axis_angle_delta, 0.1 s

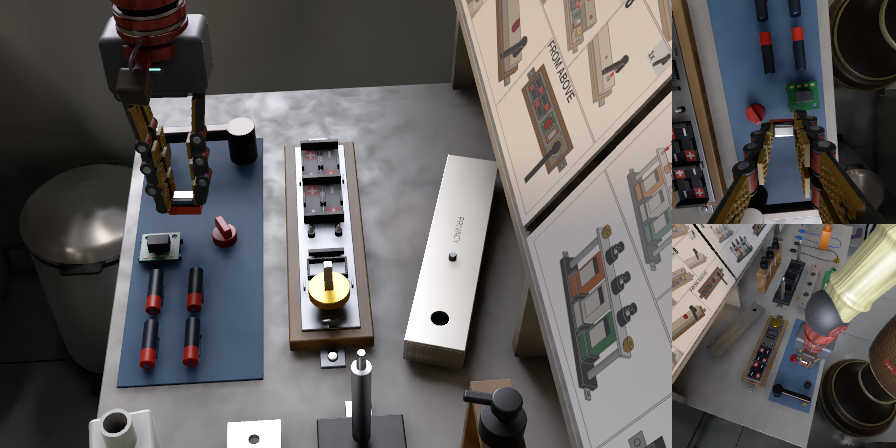R 502 -87 65, -5 -9 -99, -77 64 -2, 23. Camera 219 -725 707, 42 56 -72, 79 -62 -2

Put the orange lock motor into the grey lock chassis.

position: 2.6 -5.4 0.8; rotation: -0.78 0.25 0.58 2.6; gripper: 1.4
